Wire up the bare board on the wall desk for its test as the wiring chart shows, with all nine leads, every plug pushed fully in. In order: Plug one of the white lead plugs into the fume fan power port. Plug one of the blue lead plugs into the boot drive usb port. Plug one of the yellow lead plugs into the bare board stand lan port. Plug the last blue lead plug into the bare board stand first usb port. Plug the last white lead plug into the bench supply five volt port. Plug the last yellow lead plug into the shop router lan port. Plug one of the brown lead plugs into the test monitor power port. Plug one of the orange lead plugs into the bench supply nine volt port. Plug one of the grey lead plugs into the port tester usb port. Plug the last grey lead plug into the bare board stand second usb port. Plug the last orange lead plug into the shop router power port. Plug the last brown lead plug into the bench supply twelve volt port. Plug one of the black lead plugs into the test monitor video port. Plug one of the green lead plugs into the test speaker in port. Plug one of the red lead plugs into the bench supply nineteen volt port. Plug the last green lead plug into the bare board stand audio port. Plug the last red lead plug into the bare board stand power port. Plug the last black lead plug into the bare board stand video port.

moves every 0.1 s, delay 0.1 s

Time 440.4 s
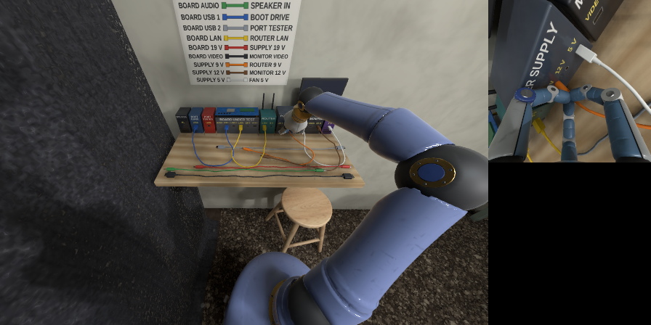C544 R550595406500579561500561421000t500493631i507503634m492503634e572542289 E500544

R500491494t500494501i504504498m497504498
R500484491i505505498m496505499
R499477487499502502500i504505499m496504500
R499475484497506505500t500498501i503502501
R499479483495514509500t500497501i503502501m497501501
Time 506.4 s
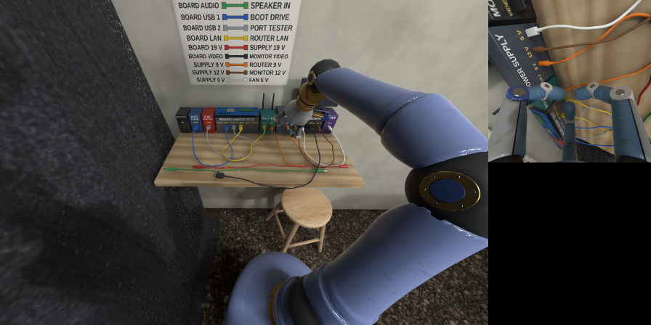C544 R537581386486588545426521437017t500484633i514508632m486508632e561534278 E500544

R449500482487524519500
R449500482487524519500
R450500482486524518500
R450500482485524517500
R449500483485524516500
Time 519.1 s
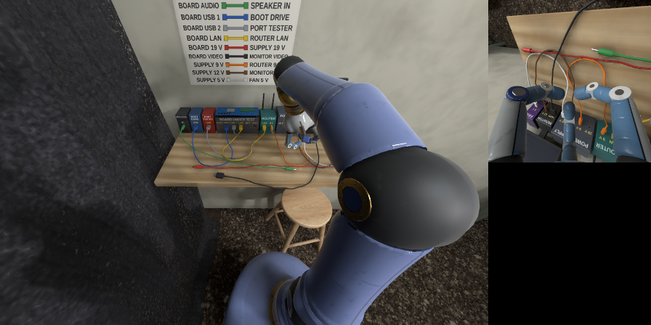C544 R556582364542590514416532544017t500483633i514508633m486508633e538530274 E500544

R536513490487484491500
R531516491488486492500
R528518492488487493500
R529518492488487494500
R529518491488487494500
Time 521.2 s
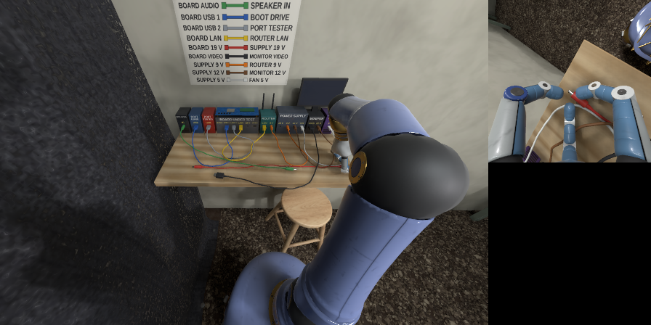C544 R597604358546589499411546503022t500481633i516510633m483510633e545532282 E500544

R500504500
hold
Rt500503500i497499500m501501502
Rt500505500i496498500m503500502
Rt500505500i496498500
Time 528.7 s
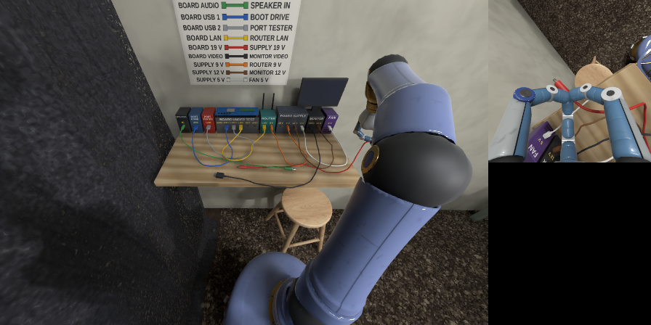C544 R608583368538592513415540466001t500492631i508502634m492501634e552534285 E500544

R459502516502477504500t500508494
R460503516502478503500i482492485
R459503516503478502500
R459503516504477502500
R459502515504477501500
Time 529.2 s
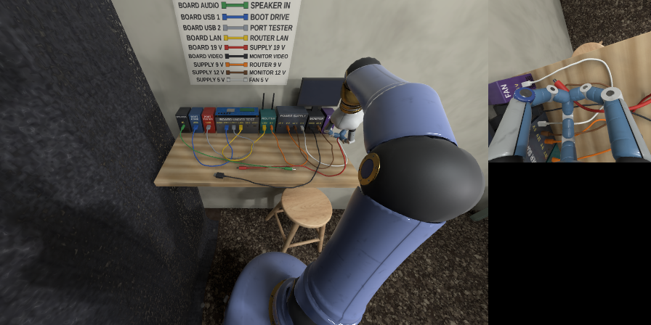C544 R585585378524592531435539435000t500492631i508502634m492501634e547531280 E500544

R459502516505477500500
R459503516506478499500
R459504516506478498500
R459505516507478497500
R461507515507479497500
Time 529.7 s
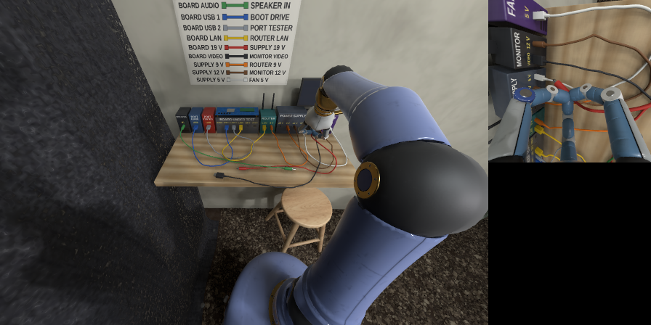C544 R564586386512588545465547419000t500492631i508502634m492501634e544530277 E500544

R467508513506482497500e503499497
R474509511505485497500e511500498
R479509509505487497500e516501499
R478510511506488498500e517502502
R478511514506488498500e518504506
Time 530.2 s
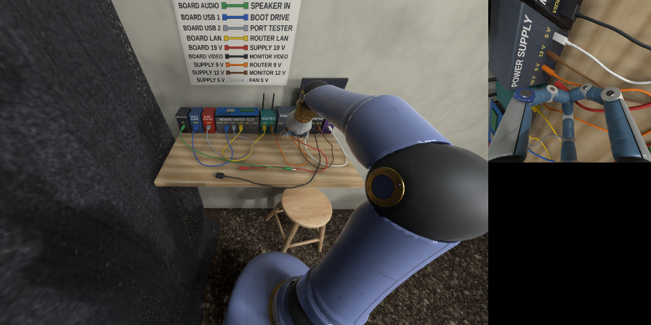C544 R547591394501582558495558418000t500492631i508502634m492501634e549531276 E500544

R483511516505490498500e518506512
R491510517503495499500e516507516
R497507514
R500504507t500505497i486494490m515495490
hold
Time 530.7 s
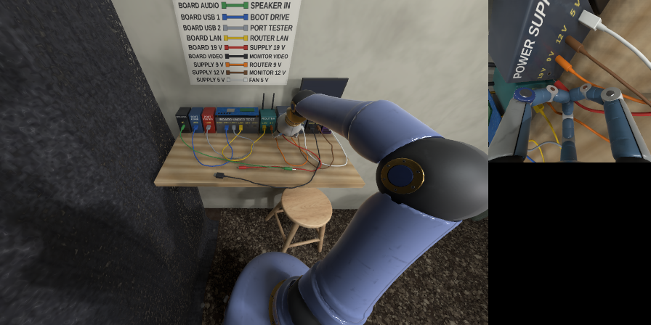C544 R542596401497579561503561421000t500492631i508502634m492501634e555534282 E500544

Rm515495489
Rt500506496
hold
hold
R500499503499502500500
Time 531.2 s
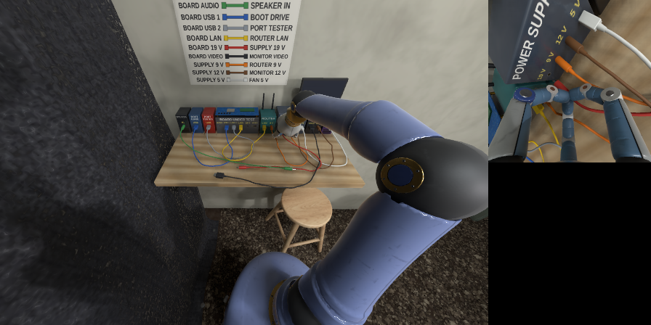C544 R542596401497579561503561421000t500492631i508502634m492501635e555533282 E500544

R499498507499503499500
R499499507499502499500
R500499506499501500500
R501500506
R499500506
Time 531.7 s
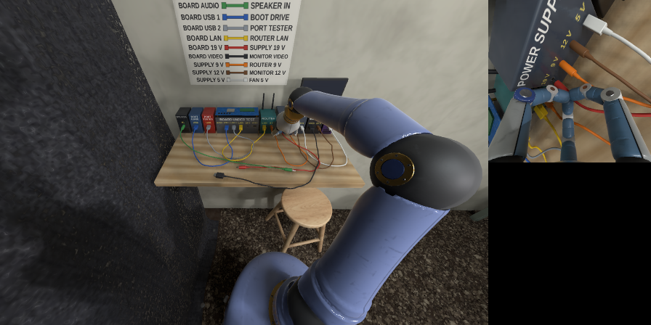C544 R542596404500580560501560420000t500492631i508502634m492501635e556535287 E500544

R499500506
R500500508501500500500t500507495i485493487m516494487
R500500509502500500500t500508495i483492486m518493486
R500500510503500500500t500508494i482491485m519491484
R500501509
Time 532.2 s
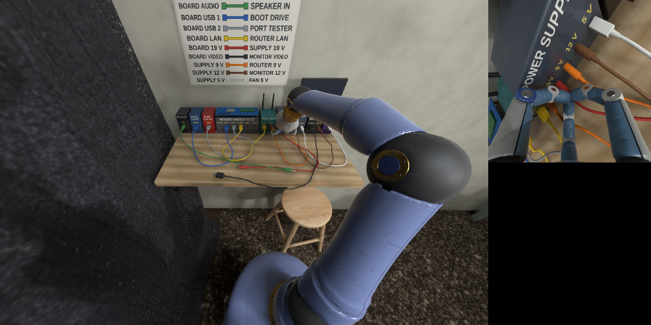C544 R542595407500579561501561421000t500493631i508504634m492503635e557536289 E500544

hold
R500501505
hold
R500501504
R500500502
R499500499
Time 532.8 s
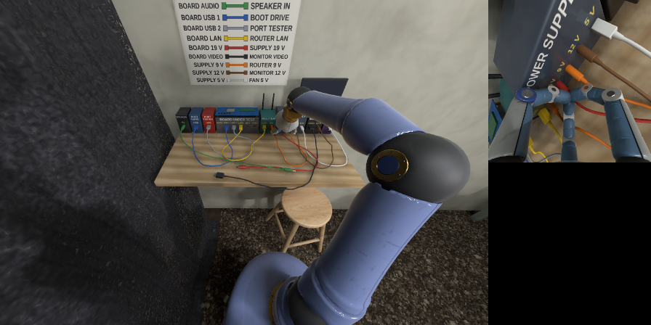C544 R542596407500579561501561421000t500493631i508504634m492503635e557536289 E500544

R499499498t500504496i487493489m514494488
R499497497500500500500t500498499i497499495m504500494
R500491495t500494501i503504498m497504498
R500484491i504505499m496506499
R499476485499503501500t500496502i504504499m496505500
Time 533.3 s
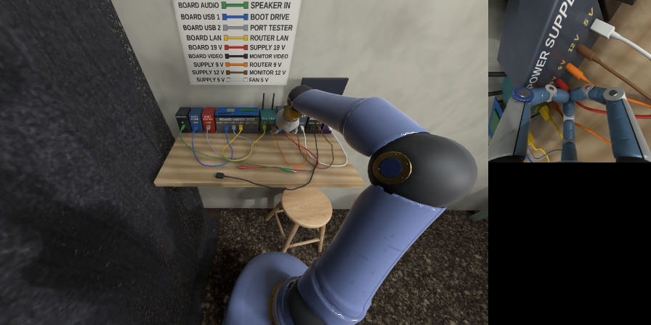C544 R541592404500579562501562421007t500488632i510506632m490505632e555534285 E500544

R498474481497507502500t500498501i503502500m497502500
R495479477493515504500t500497500i503502500m497501500
R493486474490523507500t500497500i502501500
R491490473489529507500
R491493473490532506500
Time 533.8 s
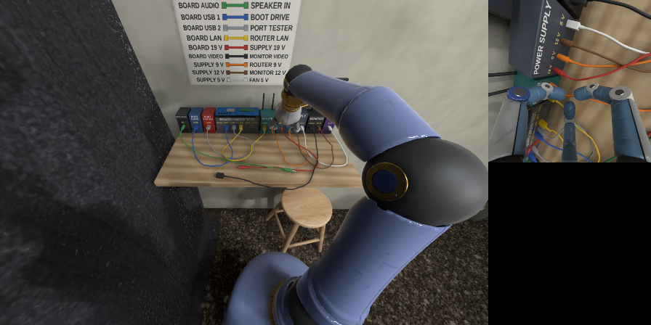C544 R539582391510586549469550419016t500484633i514508632m486508633e547531280 E500544

R491497473491533504500
R491499472491533502500
R491499473493533500500
R491500472494534499500
R491500472496535498500
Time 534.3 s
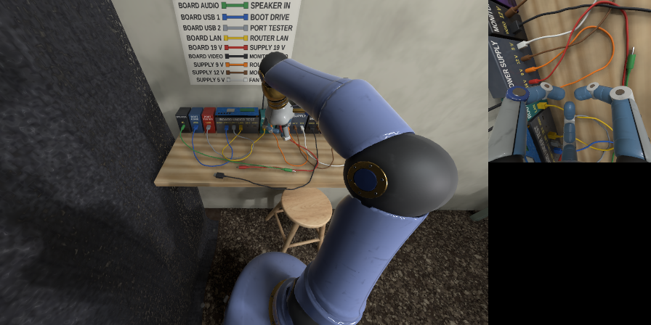C544 R534581376530592525424539447017t500484633i514508632m486508633e543532283 E500544

R491501473497534496500
R491502473498532494500
R492506474499531492500
R493515479500527493500
R494524482500523493500
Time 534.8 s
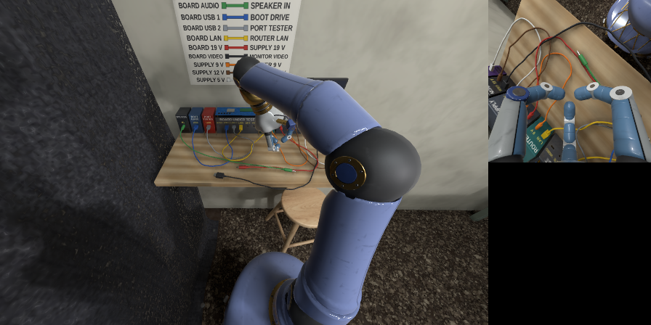C544 R530584361547588501412547495017t500484633i514508632m486508633e539534288 E500544

R494529483500520493500
R495529486501517493500
R497518492501510496500
R499507497
hold
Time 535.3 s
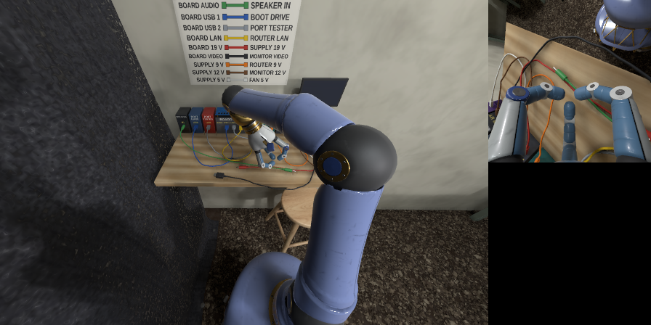C544 R528595355554584490418555517017t500484633i514508632m486508633e537535292 E500544

hold
R515501498500501503500t500498500i502501500m498502500
R529503495501503506500
R534503494501503507500t500498500m498501500
R529505495501503506500
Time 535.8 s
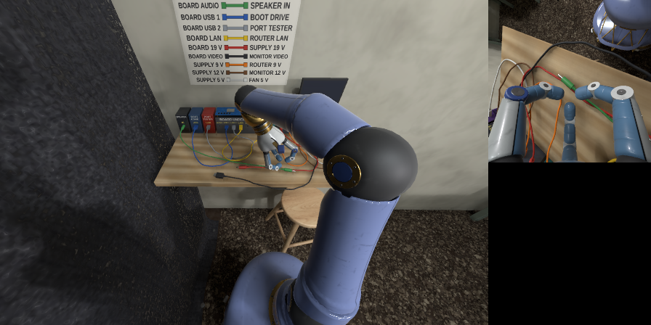C544 R538597354547587489415549519021t500482633i516509632m484510633e540533285 E500544

R520510497501502504500
R511514498
R505515499
R501514499
R499508500
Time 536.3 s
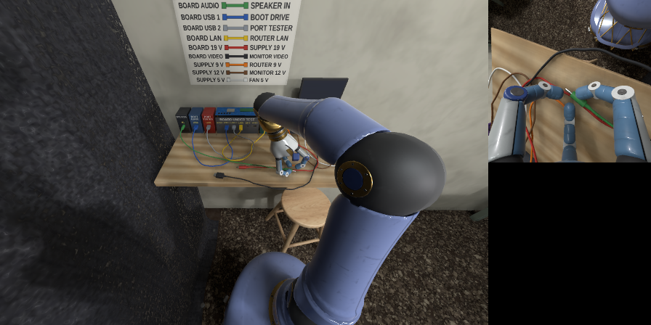C544 R544604352544589489414546521021t500481633i516509632m484509633e541532283 E500544

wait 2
Rt500503500i498499500m503499500
Rt500505500i496498500m505497500
Rt500505500i496498500
Rt500504500i496498500m505497500
Rt500500499i499499500m502499499
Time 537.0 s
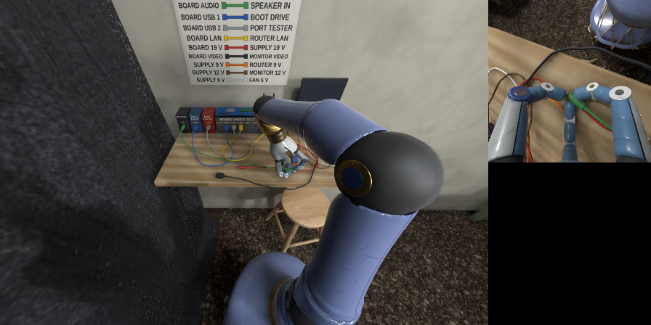C544 R543605352544589489414545521013t500486633i513508633m488507633e541532283 E500544

Rt500503497i494496496m507496495
Rt500507495i488494492m512494491
Rt500510495i485492489m515492489
Rt500506497i487494491m513494491
Rm512494491
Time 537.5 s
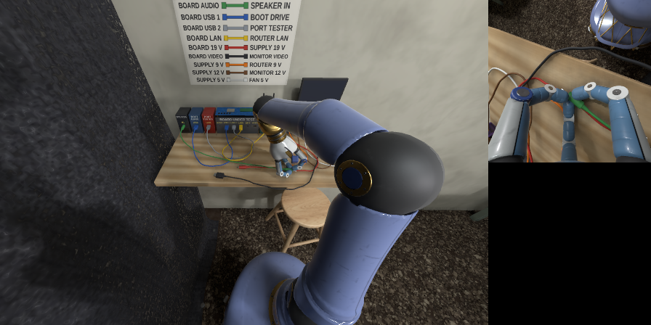C544 R543605352544589489414546521008t500490630i512506633m489505633e541532283 E500544

Ri488495491m512495491
R500495501t500504498i489495492m511495492
R498491504500498501500
R494492510500493501500i490496493m510496493
R491496515500488500500
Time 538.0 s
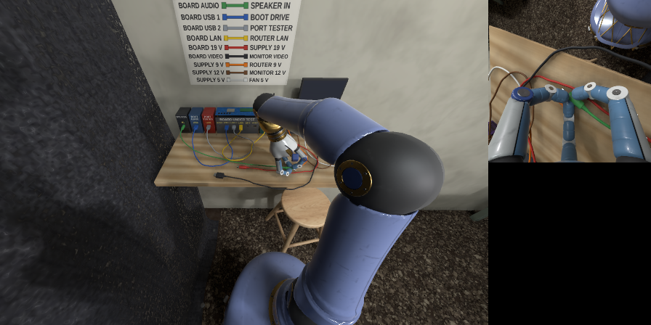C544 R543602354544589490413545519008t500490630i512505633m489505633e541532284 E500544

R489499519500485500500
R487500521500484500500
R487501521500484500500e504504512
R489502519501486500500t500503498m509496493
R492505513501490500500i491496494
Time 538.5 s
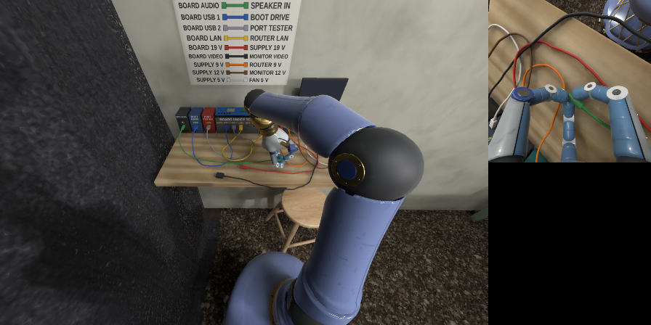C544 R537602365545589502411545494008t500490630i512506633m489505633e542534290 E500544

R494507507500494499500t500502499i493497496m507497496
R498505503500497500500t500501500i498499499m502499499
R500502501t500499500i501500500m499500500
Ri501501500m499501500
Rt500498500i502501500m498502500
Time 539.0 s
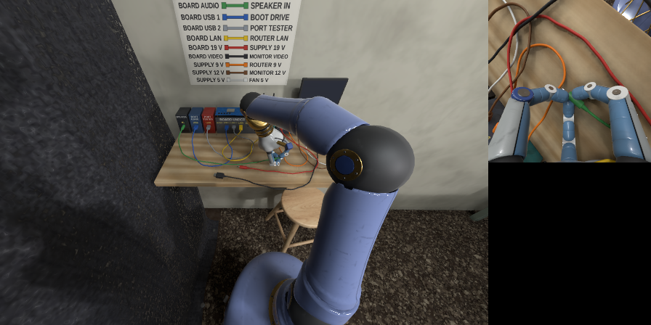C544 R534604368544589506412545487009t500489631i513505633m488505633e542535291 E500544

Rt500497500i502502500m498502500
Rt500495501i503502500m496503500
Ri502502500
Rt500497501
Rt500498501i500501500m500501500
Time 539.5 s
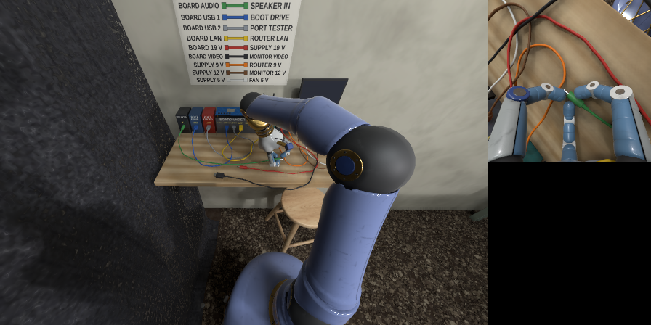C544 R535604368544589506412545487019t500484632i516508633m484508633e542535291 E500544

R500498500
R498489500500500499500
R494480499i499500499m501500499
R485482498501500497500t500501500i498500499
R476488497501500495500
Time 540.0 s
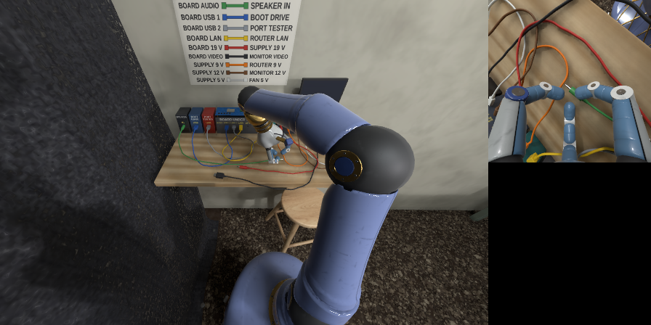C544 R531598367546588507412547487019t500483632i515509632m485509632e540535291 E500544

R469494496501500493500i499500500
R469496496501500493500
R480498497
R493500499
hold
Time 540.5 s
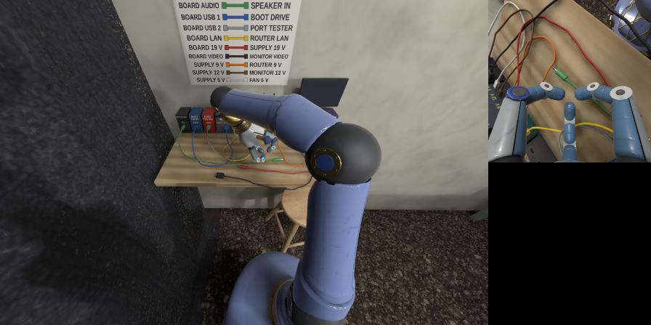C544 R520596366554584508417554488018t500484632i514509632m485509632e536537296 E500544

hold
R510507501
R519514503
R520516503
R514515502
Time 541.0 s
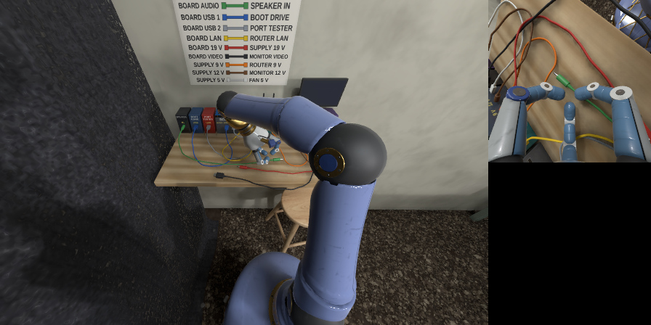C544 R526601367554584508417554488017t500484632i514509632m485509632e538536295 E500544

R509514501
R504512501t500502500i498498500m502499500
R502507501t500504500i496497500m504498500
R503505501t500504500
R504504501t500499501i496499501m504499501
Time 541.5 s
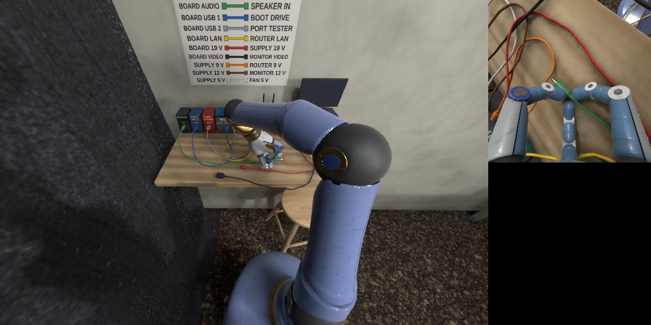C544 R528605367553584508417554488011t500487631i512505632m488506632e539536295 E500544

R503504501t500498501i496499500m504499500
R503504501i495499500m504498500
R504504500i495499500m504498500
Ri500502500m502500500
R503502501t500503499i495499497m505499497
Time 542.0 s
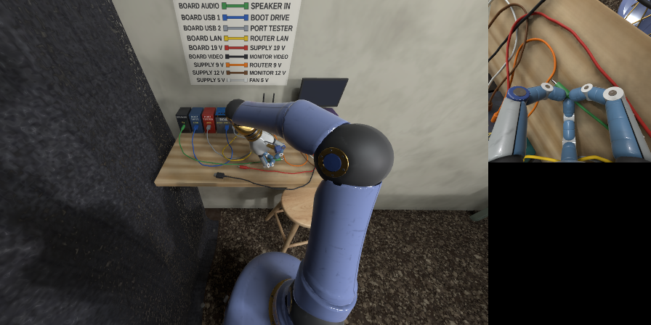C544 R529605367553584508417554488007t500485632i508503633m491504633e539536295 E500544

R502498501
R502493500t500503499
R501485500t500503499i494498496m505498496
R500481500i493497496m506497496
R500487500t500503499i492497495m507497495
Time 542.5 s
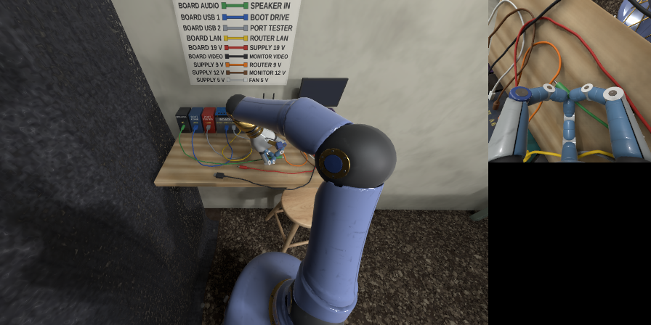C544 R530600367553584508417554488004t500488630i508503633m491504632e539535293 E500544

Rt500503499i491497494m508497495
Rt500503499i491496494m509496494
Rt500503499i490496493m510496493
Rt500503499i489496492m511496493
R498498501500498500500i488496492m512496492
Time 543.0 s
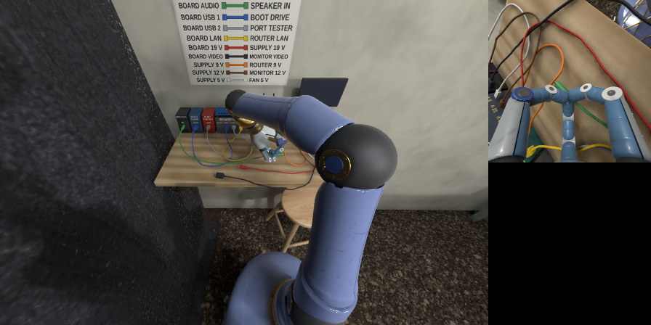C544 R530599367553584508417554488002t500491629i508502633m491503632e538535293 E500544

R488487505499490502500t500504498i487495491m513495491
R478476510498481505500t500505498i486495490
R473473512498476506500t500505497m514495489
R472477513499475505500t500506497i485494489m515494489e502500499
R468485515500475504500t500506496i484494487m516494488
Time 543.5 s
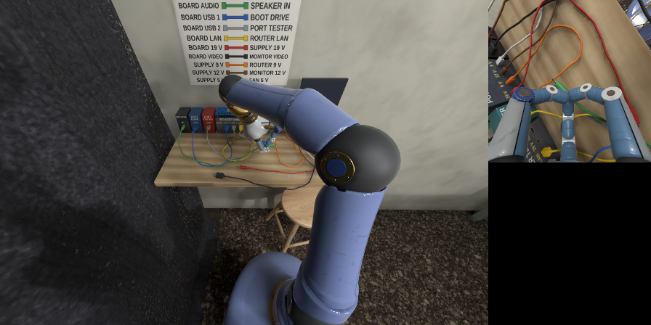C544 R518588373542588522422547459001t500492630i508502633m492502633e538535292 E500544

R465493517501475503500t500507496i483493487m516493487
R463497517502475502500
R462499517503475501500
R463500518504475500500m517493487
R462501518505475499500i483493486
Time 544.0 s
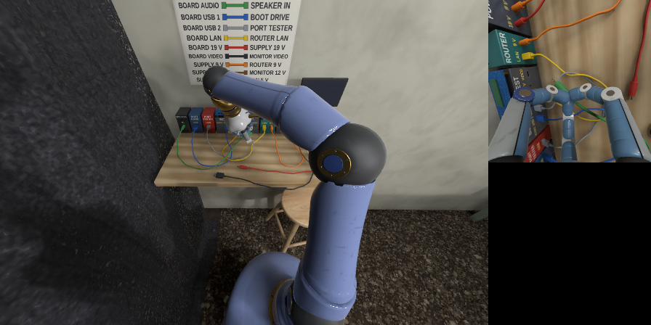C544 R500586382527588538444547432001t500492630i508502633m492502633e537536295 E500544

R463502518506475499500
R463504517507475498500t500508495
R465509516508475497500
R467514515508476496500
R473515514507481496500
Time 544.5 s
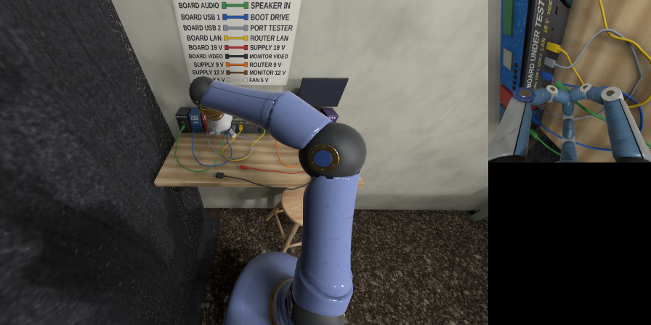C544 R478590392507581558486558420000t500492630i508502634m492502634e535540302 E500544

R481515514506486497500i482492486
R490513516504492499500
R497510516
R500506510m517493486
hold
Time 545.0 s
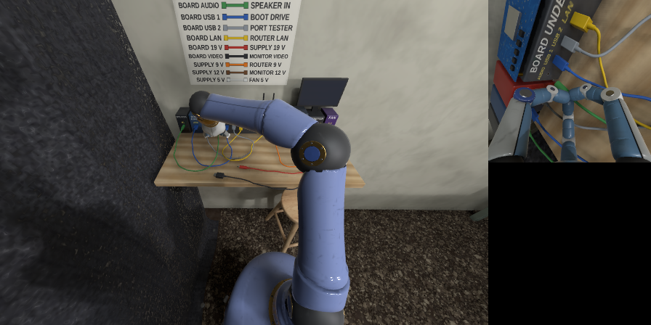C544 R473596400502578563498563422000t500492631i508502634m492502634e534543307 E500544

R500500500501499500500
hold
hold
R499501503500501500500
R498503506499502500500
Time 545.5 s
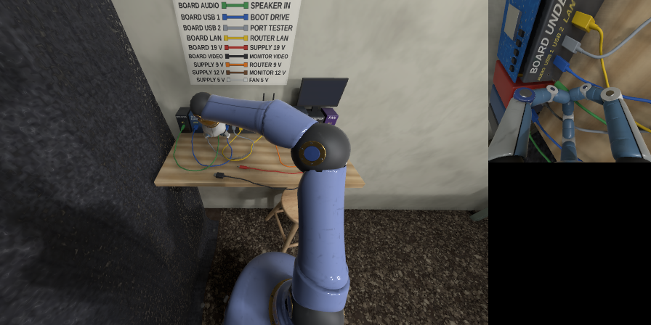C544 R473596401501577563498563423000t500492631i508502634m492502634e533543307 E500544

R499503505
hold
hold
hold
R500499501499499500500
R500498502498498500500
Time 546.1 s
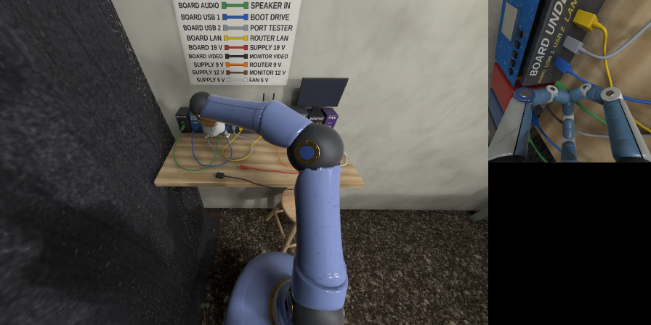C544 R472596402502578562498562422000t500492631i508502634m492502634e533545309 E500544

R500499503
R500499504499499500500
R500500505
R501500505
R501500506
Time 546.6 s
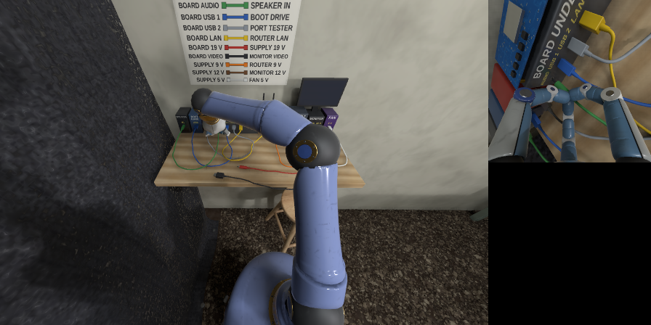C544 R472596404501580561499561420000t500492631i508502634m492502634e533546311 E500544

R500500507
R500500508501500500500
R501500509
R501500509e501505507
R501501511501500500500e501506508
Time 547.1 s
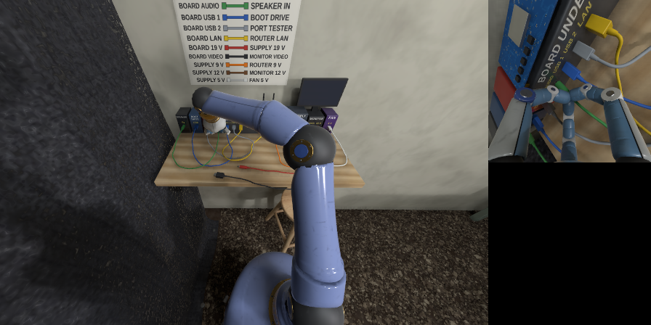C544 R472596407501579561499561421000t500493631i508503634m492503634e532548314 E500544

R502502510m518491485
Ri482491485
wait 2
R500501502t500507495
R500500499m518491486
R500499498t500504496i487494489m513494489
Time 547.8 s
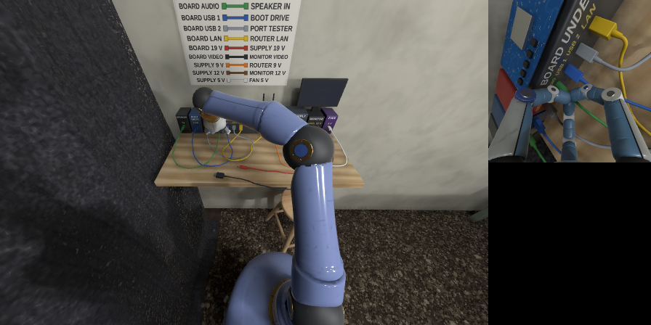C544 R472596407501579562499562421000t500493631i508503634m492503634e532548314 E500544

R500498498t500498500i497500495m504500495
R500493496t500494501i504504498m497504498
R500486492t500494502i505505499m496505499
R501477487500501502500i504504499m496504499
R503474484499504504500t500498501i503502500m497502500
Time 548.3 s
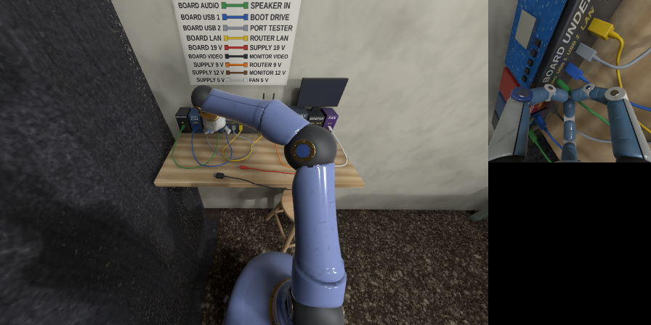C544 R472592405501579562499562421010t500487632i511506632m489506632e533546310 E500544

R507478483496509510500t500497500i503502500m497502500
R511485482494515516500
R515491483492519520500
R516493482490522522500
R516495483489523522500
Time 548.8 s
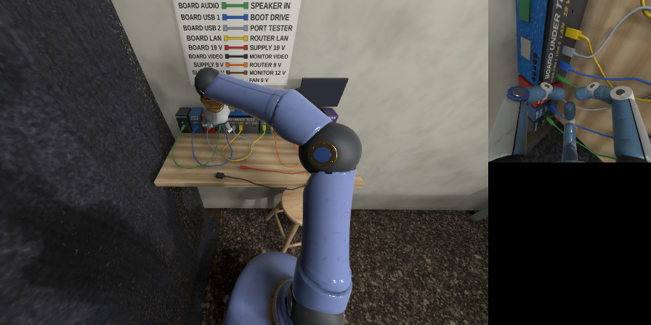C544 R477583395494583555464549421017t500484633i515509632m486509632e539540302 E500544

R516496483489523521500
R516498483488523520500
R516499483487524520500e513495487
R516500484486524519500
R517501483485524518500
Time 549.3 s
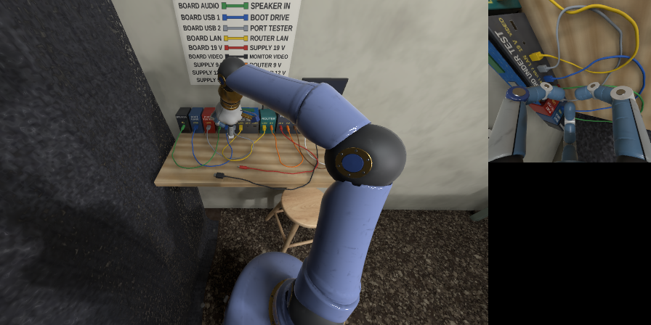C544 R486581385481589542420511441018t500483633i515509632m485509632e545535293 E500544

R517501483485524517500
R517500483484525517500
R516500483483525516500
R516501483483525515500
R517501483482525514500
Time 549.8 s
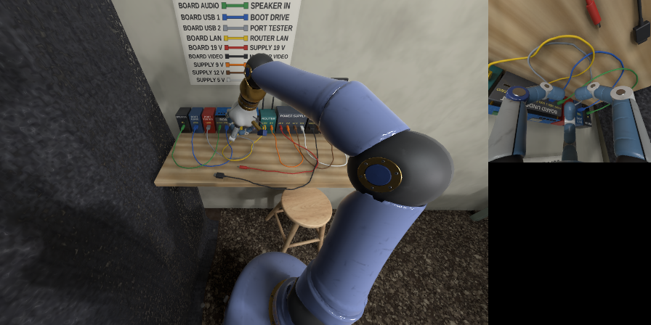C544 R494581376469591528405472486018t500483633i515509632m485509632e547532284 E500544

R517501483481524514500
R517501483481524512500
R516501483480524511500
R516503483480524511500
R516507484480523510500
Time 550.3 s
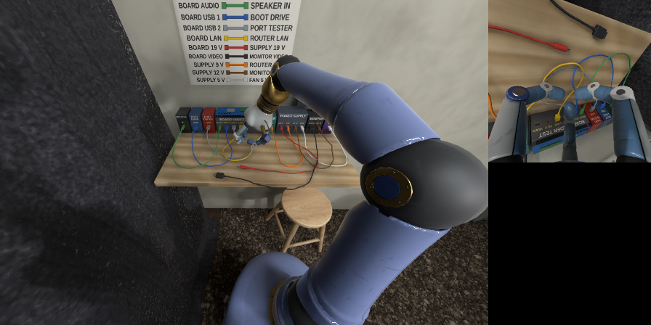C544 R502582366457589514420455541018t500483633i515509632m485509632e547531277 E500544

R515516484480521508500
R514524485481520507500
R514528486481519507500
R513527487482517506500
R508517492489510503500
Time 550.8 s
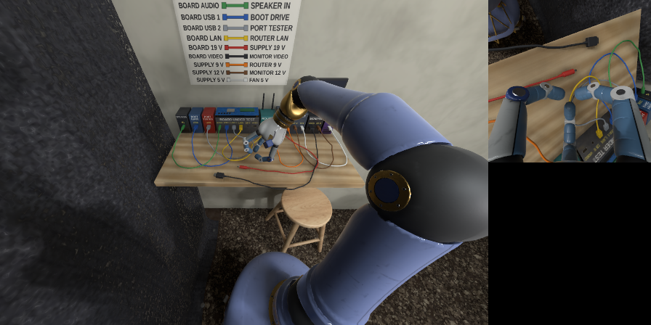C544 R510592358446584501450468581018t500483633i515509632m485509632e548531276 E500544

hold
hold
hold
R492506500500506499500
R485512501500512499500
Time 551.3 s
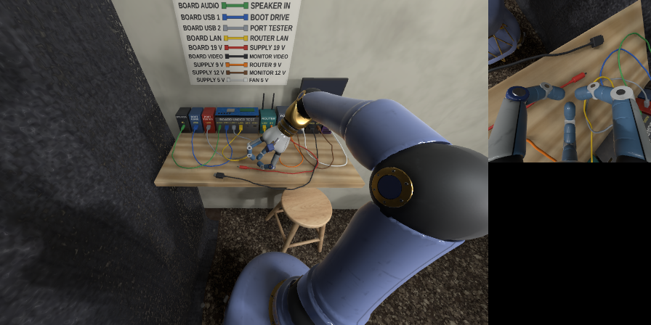C544 R510596356445584499457472586018t500483633i515509632m485509632e547530275 E500544

R484513500500513500500
R487512501500511500500
R490512500500507500500
R493511500500504500500
R497510500
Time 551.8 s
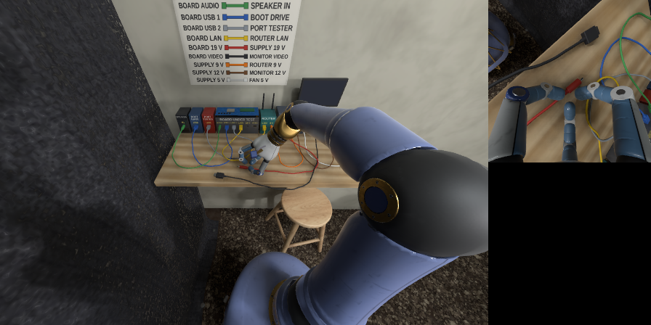C544 R503603357446584509473473593018t500483633i515509632m485509632e542530272 E500544

R497509501t500503500i498499500m502499500
R498507501t500505500i496498500m503497500
R497506501m503497501
R496506501t500504501i500500501m503497501
R496506501t500499501i501500501m503497501
